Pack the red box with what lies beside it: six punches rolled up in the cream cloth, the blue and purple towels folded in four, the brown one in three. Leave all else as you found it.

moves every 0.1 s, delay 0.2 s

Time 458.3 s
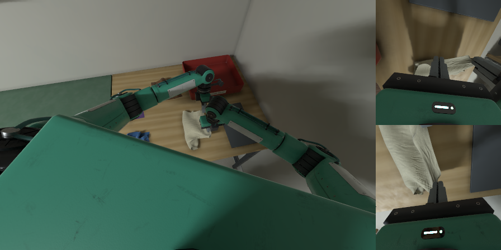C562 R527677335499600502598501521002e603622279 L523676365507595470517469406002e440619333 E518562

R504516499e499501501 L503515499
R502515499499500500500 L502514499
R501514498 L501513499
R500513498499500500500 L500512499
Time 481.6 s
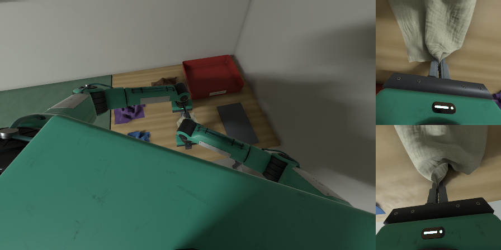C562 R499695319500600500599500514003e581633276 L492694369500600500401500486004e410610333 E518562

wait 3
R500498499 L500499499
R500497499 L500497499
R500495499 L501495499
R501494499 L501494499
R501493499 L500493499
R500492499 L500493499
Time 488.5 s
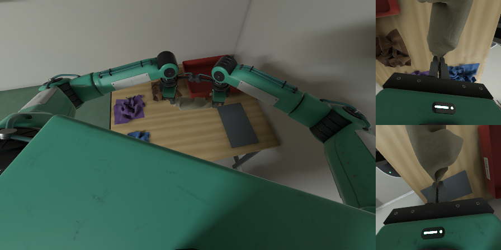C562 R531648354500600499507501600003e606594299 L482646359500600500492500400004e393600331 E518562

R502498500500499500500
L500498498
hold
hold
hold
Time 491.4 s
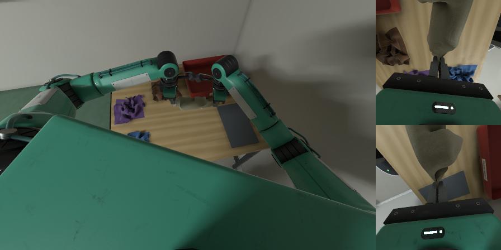C562 R532647356500600500504500600003e587622287 L482646359500600500496500400004e393600331 E518562

B537494538
B545493546
B548493550
B547493550
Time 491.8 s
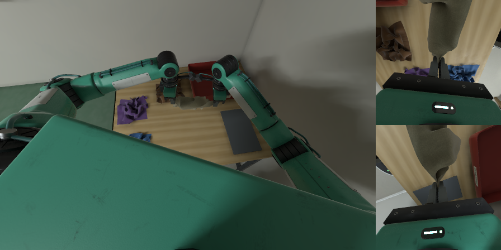C562 R532647357500600500504500600003e587622289 L482646360500600500496500400004e394600333 E518562

B542493545
B534494536
B522496524
B510498511
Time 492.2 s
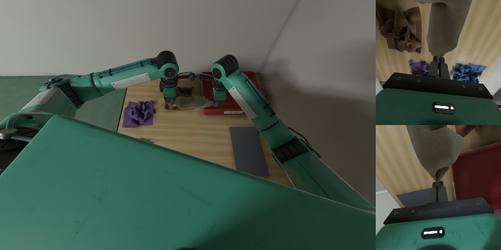C563 R531648355500600499504501600003e587622286 L482646358500600499496499400004e393600330 E518562

hold
hold
hold
hold
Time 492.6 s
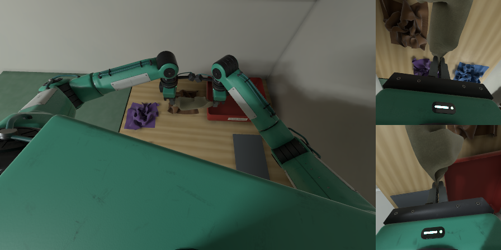C562 R531647355500600500504500600003e587622286 L482646358500600500495500400004e393600330 E518562

hold
hold
hold
hold
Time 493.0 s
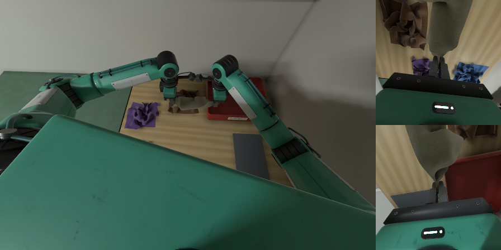C562 R532648356500600500504500600003e587622287 L482646359500600500495500400004e393600331 E518562

hold
hold
L501498499
hold
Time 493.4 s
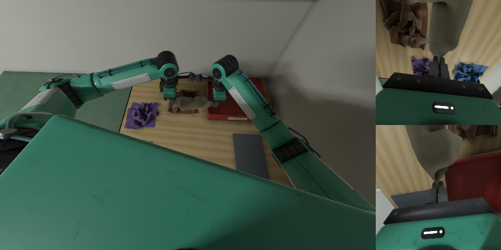C562 R532647356500600500504500600003e587622287 L482646359500600500495500400004e393600331 E518562

hold
hold
hold
hold
hold
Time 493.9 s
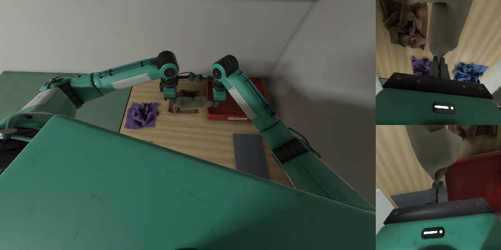C562 R532647356500600500504500600003e587622287 L482646359500600500495500400004e393600331 E518562

hold
L501498499
R505498501501500500500 L505498501501500500500
R511497503502500500500e512493502 L510497503502500500500
R516497505503500500500e520487504 L514497505503500500500
R518497507503500500500e524484504 L517497506503500500500
R519497508503500500500e524483504 L518497507503500500500
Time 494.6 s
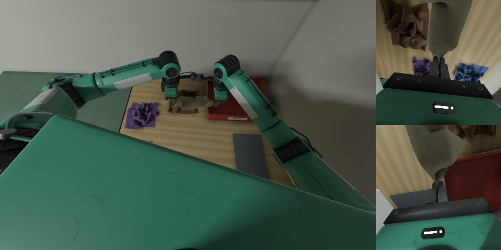C562 R534647357500600501504499600003e590621287 L484646360500600501495501400004e396601332 E518562

R520497508504500500500e520488501 L519497509504500500500
R522497510505500500500 L521497510505500500500
R524497511505499500500 L523496510505500500500
R525497512505500499500 L524496511505500500500
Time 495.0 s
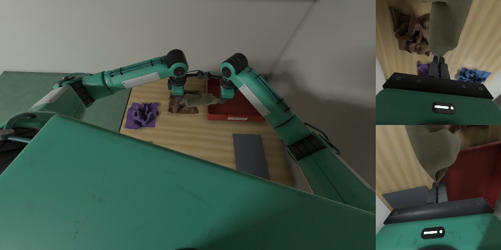C562 R541647360500600506505494600003e599615288 L491645363500600505495505400004e402602335 E518562

R525497512505500499500 L525497513505500499500
R526498513505500500500 L525497514506500499500
R526498514506500500500 L525498514506500500500
R527498515506500500500 L526498514506500500500
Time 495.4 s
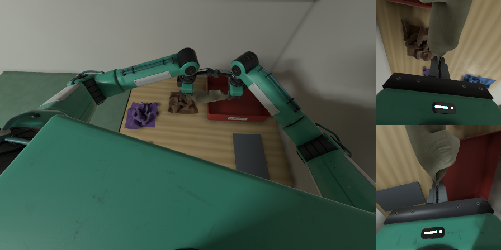C562 R551646366501599513504487599003e604613286 L501645369501599512495512401004e411603339 E518562

R526498515506500499500 L526497515506500499500
R526498516506500499500 L525497516506500499500
R525498516506500500500 L524498516506500500500
R524498517506500500500 L523498516506500500500
